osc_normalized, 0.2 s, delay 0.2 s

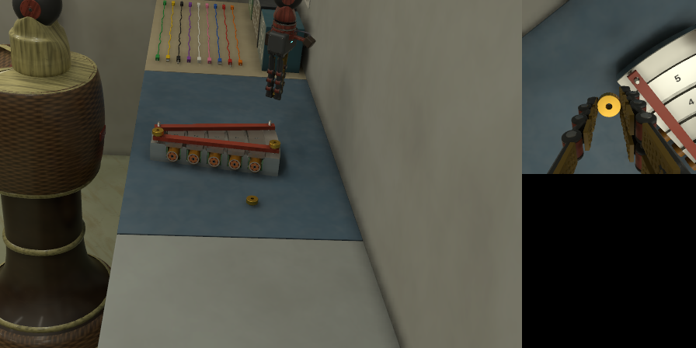R 702 25 164, 0 2 -100, -40 -92 -2, 27. Base. Camera 657 -1738 935, 1 86 -51, 99 4 10

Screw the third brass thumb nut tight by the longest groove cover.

[-0.011, -0.059, -0.055, 0.000, 0.000, 0.021, 0.71, 0.000, 0.000, 0.000]
